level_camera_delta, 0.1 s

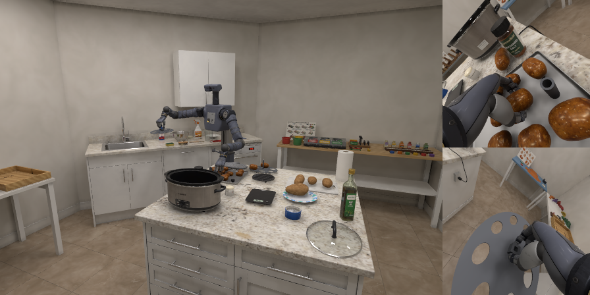R -605 412 2617, 0 100 0, -47 0 -88, 9, tips 15 30 124, 15 62 126, 7 45 63, -10 43 56, -22 42 51. L -23 685 2025, 0 100 0, 41 0 91, 44, tips 15 -17 124, 24 -77 125, 6 -75 125, -10 -41 63, -21 -40 56. Base. Camera 715, 0 22 97, 100 0 0

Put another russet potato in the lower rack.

R500499500500500500491t504530488i507468484m500500500r500500500l500500500 L500489500500500500485t501483497i499511498m500509498r500500498l501499498 B500500500
